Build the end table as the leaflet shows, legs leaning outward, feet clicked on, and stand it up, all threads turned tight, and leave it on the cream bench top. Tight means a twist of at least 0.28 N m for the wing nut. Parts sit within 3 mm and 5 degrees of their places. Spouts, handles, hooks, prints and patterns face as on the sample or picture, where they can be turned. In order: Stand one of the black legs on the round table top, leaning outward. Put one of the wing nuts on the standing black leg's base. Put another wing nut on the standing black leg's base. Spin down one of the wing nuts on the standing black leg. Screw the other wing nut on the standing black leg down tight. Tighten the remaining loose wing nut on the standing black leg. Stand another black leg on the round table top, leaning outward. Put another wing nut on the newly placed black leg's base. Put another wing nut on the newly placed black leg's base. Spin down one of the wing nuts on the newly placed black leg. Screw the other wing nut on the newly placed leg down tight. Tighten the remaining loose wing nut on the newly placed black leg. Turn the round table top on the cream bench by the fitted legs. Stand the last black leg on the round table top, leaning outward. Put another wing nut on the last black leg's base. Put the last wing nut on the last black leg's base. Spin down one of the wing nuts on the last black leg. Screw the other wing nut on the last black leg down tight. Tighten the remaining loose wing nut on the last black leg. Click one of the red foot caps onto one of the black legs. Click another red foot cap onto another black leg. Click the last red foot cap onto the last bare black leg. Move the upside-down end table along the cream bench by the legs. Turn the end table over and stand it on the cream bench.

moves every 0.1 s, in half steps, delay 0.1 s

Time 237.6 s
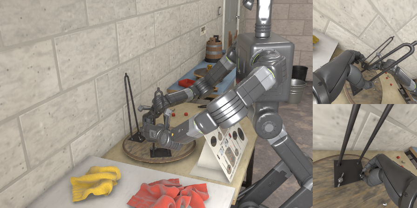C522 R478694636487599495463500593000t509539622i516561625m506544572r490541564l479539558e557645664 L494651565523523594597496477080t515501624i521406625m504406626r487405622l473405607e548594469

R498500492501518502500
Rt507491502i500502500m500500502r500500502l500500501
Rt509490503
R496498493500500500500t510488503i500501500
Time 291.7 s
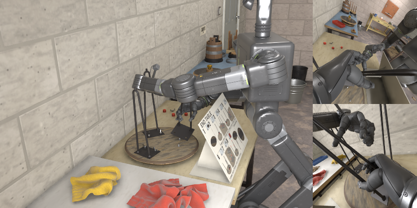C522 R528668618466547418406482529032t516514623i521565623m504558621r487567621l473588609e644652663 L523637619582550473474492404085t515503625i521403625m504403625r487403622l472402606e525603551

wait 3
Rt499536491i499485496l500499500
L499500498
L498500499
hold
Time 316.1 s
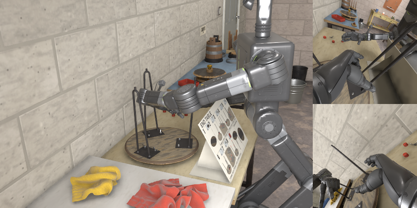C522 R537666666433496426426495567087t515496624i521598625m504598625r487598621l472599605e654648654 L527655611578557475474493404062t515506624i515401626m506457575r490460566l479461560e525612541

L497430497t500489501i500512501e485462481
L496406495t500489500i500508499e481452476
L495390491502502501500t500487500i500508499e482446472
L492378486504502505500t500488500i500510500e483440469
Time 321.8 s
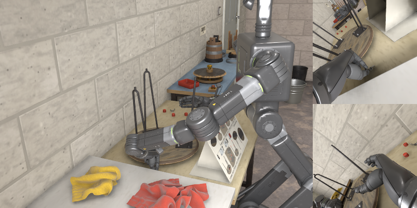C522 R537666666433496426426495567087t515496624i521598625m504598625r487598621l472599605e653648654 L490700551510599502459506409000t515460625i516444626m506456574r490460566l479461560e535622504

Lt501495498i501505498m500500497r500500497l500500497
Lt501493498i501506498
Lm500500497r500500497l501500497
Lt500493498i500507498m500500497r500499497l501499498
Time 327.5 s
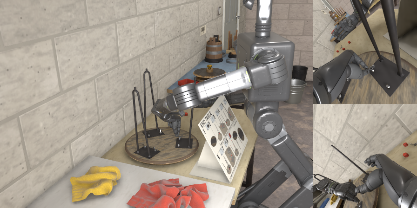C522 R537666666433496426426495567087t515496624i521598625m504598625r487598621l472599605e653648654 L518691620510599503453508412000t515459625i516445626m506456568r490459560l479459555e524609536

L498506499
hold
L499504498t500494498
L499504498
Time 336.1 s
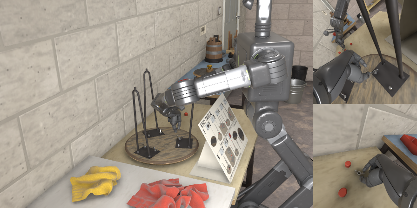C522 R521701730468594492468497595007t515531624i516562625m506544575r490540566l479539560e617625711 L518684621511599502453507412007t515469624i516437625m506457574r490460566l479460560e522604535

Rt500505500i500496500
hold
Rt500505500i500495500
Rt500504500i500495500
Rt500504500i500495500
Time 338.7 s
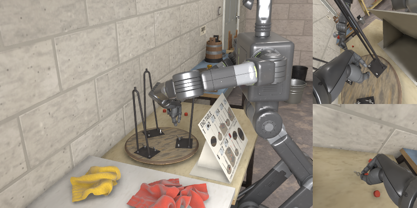C522 R517690698475594478429497570000t515537625i517551625m506544568r490541561l479540555e616616716 L517659593510599502453507412007t515469624i516437625m506457574r490460566l479460560e524584503

R486490381500446500500 L498436424
R486490381500444500500 L498448438
R486492381498442501500 L498470463
R487490383498440501500
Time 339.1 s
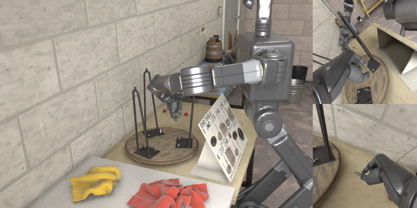C522 R515688673486594470407497535000t515537625i517551625m506544568r490541561l479540555e609618716 L517647579510599502453507412007t515469624i516437625m506457574r490460566l479460560e529578492

R487488383498438499500
R487488385499436498500
R491488391500436500500
R491490392500434500500 L501498498
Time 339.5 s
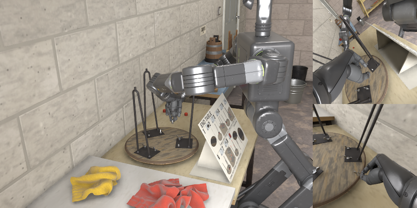C522 R513687654498594467400498500000t515537625i517551625m506544568r490541561l479540555e598620714 L516647579510599502453507412007t515469624i516437625m506457574r490460566l479460560e529577492

R493488398498436501500
R494488404498436501500
R498488409500434500500
R499488413500434500500
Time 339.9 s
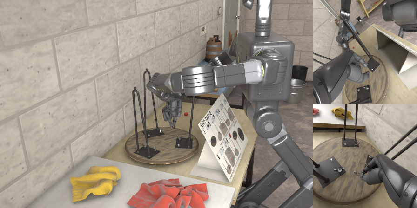C522 R512685635512594468409498459000t515537625i517551625m506544568r490541561l479540555e583623710 L517647578511599502453507412007t515469624i516437625m506457574r490460566l479460560e529577492

R499488419500434500500
R502488423500434500500
R504488431500434500500
R507488436500434500500
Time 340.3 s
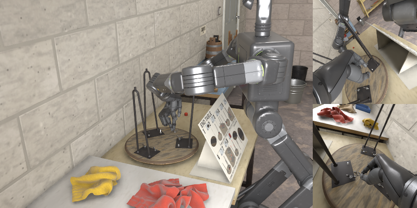C522 R512684620524594477435498424000t515537625i517551625m506544568r490541561l479540555e570626701 L516647578511599502453507412007t515469624i516437625m506457574r490460566l479460560e529577492

R506488440500436500500
R509488444500436500500
R510488445500434500500
R509494448500436500500
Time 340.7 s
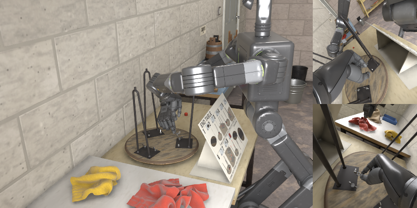C522 R514682609532594489472498404000t515537625i517551625m506544568r490541561l479540555e557628689 L516647578511599502453507412007t515469624i516437625m506457574r490460566l479460560e529577492

R509514456500446500500
R507534465500458500500
R507544479500474500500
R504540491
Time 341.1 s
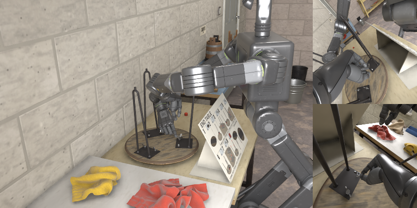C522 R515686601534594501507498400000t515537625i517551625m506544568r490541561l479540555e549630677 L516647578511599502453507412007t515469624i516437625m506457574r490460566l479460560e529577492

R502526499
R502512501500500500500
hold
hold
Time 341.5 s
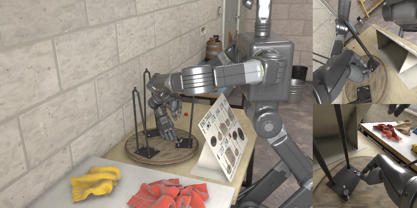C522 R515690601534594501509498400000t515537625i517551625m506544568r490541561l479540555e550632675 L516647578511599502453507412007t515469624i516437625m506457574r490460566l479460560e529577492

hold
hold
hold
L502498501
R501498502
hold
L502498501
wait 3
R501498498501500502500
R501500496
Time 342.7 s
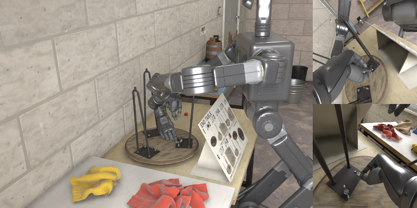C522 R515690601534594501508498400000t515537625i517551625m506544568r490541561l479540555e550632675 L517647579511599502453507412007t515469624i516437625m506457574r490460566l479460560e529577492

R500500494501500502500
R500502494501500502500
R501502496
R502504499
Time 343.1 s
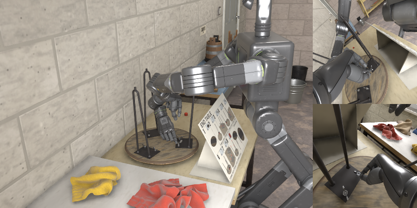C522 R515691600533594502508499400000t515537625i517551625m506544568r490541561l479540555e549632674 L517647578511599502453507412007t515469624i516437625m506457574r490460566l479460560e529577492

R502504501
R502504501
R502504499
R502504499
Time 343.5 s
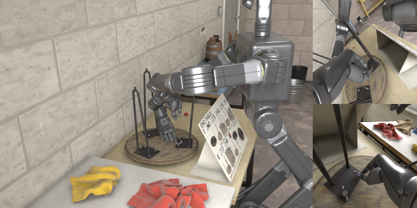C522 R515692600533594502508499400000t515537625i517551625m506544568r490541561l479540555e550632674 L517647579511599502453507412007t515469624i516437625m506457574r490460566l479460560e529577492

R502504499
R502504499
hold
hold
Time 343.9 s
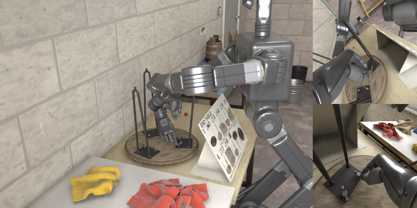C522 R515693600533594502508499400000t515537625i517551625m506544568r490541561l479540555e550633674 L516647579511599502453507412007t515469624i516437625m506457574r490460566l479460560e529577492

R502498499
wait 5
Rt501505499
Rt500501500
R502498501t500499500i500501500
Rt500499500i500502501
Rt500499500i499503501
Rt500498500i499504501
Rt501494500i499508501m500500501r500500501l500500501
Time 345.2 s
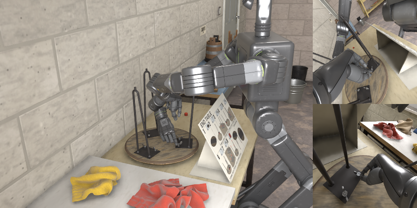C522 R515693600533594502508499400000t515534625i516552626m506544568r490541561l479540555e550633674 L517647578511599502453507412007t515469624i516437625m506457574r490460566l479460560e529577492

Rt500492499i498512500m500500504r500500502l500499502
Rt500496499m500500505r500499503l500499503
Rt500500499i500505499m500500504r500499503
Rt500503500i500502499r500500502l500500502
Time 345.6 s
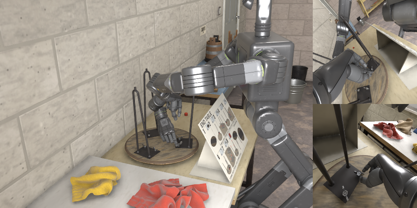C522 R515693600533594502508499400010t515528624i515563626m506544572r490540563l478539558e550633674 L517647579511599502453507412007t515469624i516437625m506457574r490460566l479460560e529577492

Rm500500502r500500502
hold
hold
R500496500
R501486502
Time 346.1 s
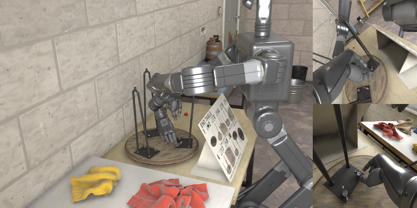C522 R515692600533594502508499400008t515531624i515563625m506544575r490540566l478540559e550633674 L517647578511599502453507412007t515469624i516437625m506457574r490460566l479460560e529577492

R502472501
R504456505498500501500
R504450507
R502464508
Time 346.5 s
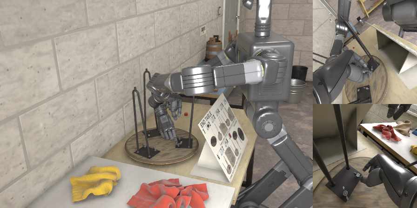C522 R515686601533594501508498400008t515531624i515563625m506544575r490540566l478540559e550631677 L517647578511599502453507412007t515469624i516437625m506457574r490460566l479460560e529577492

hold
R502496499499500498500
hold
hold
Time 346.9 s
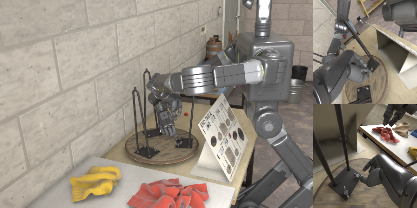C522 R515684601533594501508498400008t515531624i515563625m506544575r490540566l478540559e549630677 L517647579511599502453507412007t515469624i516437625m506457574r490460566l479460560e529577492

Rt506502500i500504501m500500501
Rt530515496i499525500m499500516r500499508l501499502
Rt546533483i502555491m497531546r498512538l499501519
Rt542548467i505565478m496584541r494557553l491525542
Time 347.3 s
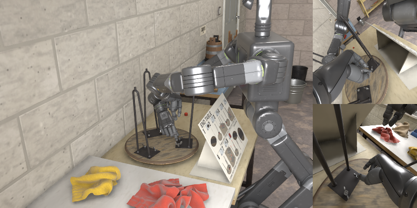C522 R515684601533594501508498400010t546545620i515592625m505547599r490539581l478538565e549630677 L517647579511599502453507412007t515469624i516437625m506457574r490460566l479460560e529577492

Rt516553458i510548476m498602507r493599523l483570532
Rt495541466i509525480m501570483r495587491l483576506
Rt490522481i506505495r499536486l490545490
Rt493507495i501497503m501507493r500508494l498513492
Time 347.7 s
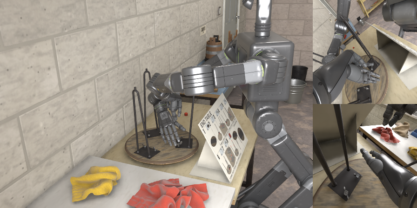C522 R515684601534594501508498400028t562601575i526640601m504648608r483638605l461614594e549630677 L517647578511599502453507412007t515469624i516437625m506457574r490460566l479460560e529577492

Rt498492507i494474520m500478514r500490507l499502499
Rt493477513i490442526m500430516r502450515l502478510
Rt482464511i494423518m501403482r506412491l511438503
Rt470457500i498441504m502427453r506421459l516429474
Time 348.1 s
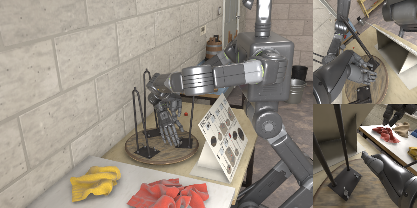C522 R515684601533594501508498400000t550580588i517583629m504574619r489580618l466584604e549630677 L517647579511599502453507412007t515469624i516437625m506457574r490460566l479460560e529577492

Rt473467495m501469459r500460449l512454458
Rt483480494i500491498m501495483r501491470l507487467
Ri500497499m501499494r501499492l503499487
Rt496496497i499500500m501500496r501500497l501500496
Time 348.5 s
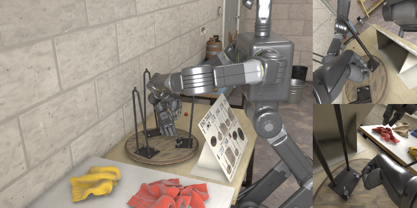C522 R515684601533594501508498400000t524547582i517552626m506544576r490540569l478538561e549630677 L517647579511599502453507412007t515469624i516437625m506457574r490460566l479460560e529577492

R504496505495504505500t497497498i500496499m500500497
R509492512487510512500t498498499i500497499
R514490521476516519500i501496499r500500499
R520488528470520525500
